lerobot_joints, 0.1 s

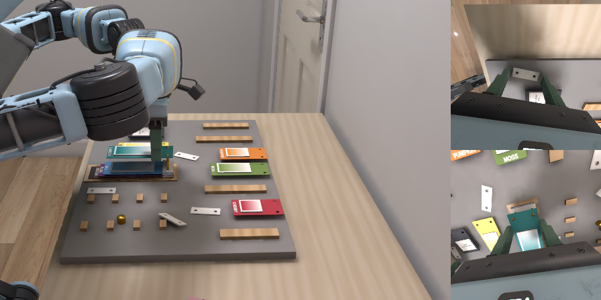R joints 139 3 -96 88 -75 86 -95, 472 60 878, -1 0 -100, -4 -100 0, 55. L joints 124 72 -84 128 93 -94 130, 411 323 842, 1 0 -100, 96 -27 1, 65. Torso joints 288. Base. Camera 473 -1041 1410, 12 89 -44, 99 -12 3
{"right_j1.pos": 138.7, "right_j2.pos": 3.3, "right_j3.pos": -95.8, "right_j4.pos": 87.7, "right_j5.pos": -75.1, "right_j6.pos": 85.8, "right_j7.pos": -94.6, "right_grip.pos": 50, "left_j1.pos": 124.0, "left_j2.pos": 72.4, "left_j3.pos": -84.0, "left_j4.pos": 128.3, "left_j5.pos": 92.9, "left_j6.pos": -94.1, "left_j7.pos": 130.2, "left_grip.pos": 59, "t1.pos": 287.7, "forward.pos": 0.0, "left.pos": 0.0, "turn_left.pos": 0.0}

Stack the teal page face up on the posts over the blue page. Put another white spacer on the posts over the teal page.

{"right_j1.pos": 137.1, "right_j2.pos": 3.4, "right_j3.pos": -96.9, "right_j4.pos": 88.5, "right_j5.pos": -76.7, "right_j6.pos": 84.4, "right_j7.pos": -94.1, "right_grip.pos": 41, "left_j1.pos": 123.0, "left_j2.pos": 72.5, "left_j3.pos": -84.5, "left_j4.pos": 128.5, "left_j5.pos": 91.6, "left_j6.pos": -93.1, "left_j7.pos": 130.1, "left_grip.pos": 59, "t1.pos": 287.7, "forward.pos": 0.0, "left.pos": 0.0, "turn_left.pos": 0.0}
